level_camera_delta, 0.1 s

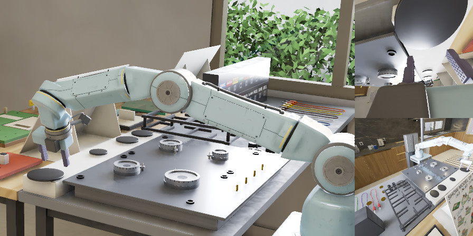R -278 498 1517, 10 94 33, -90 -5 43, 60. Base. Camera 585, 1 23 97, 100 -5 0

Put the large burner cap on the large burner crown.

R492490487506511519498 B500500500
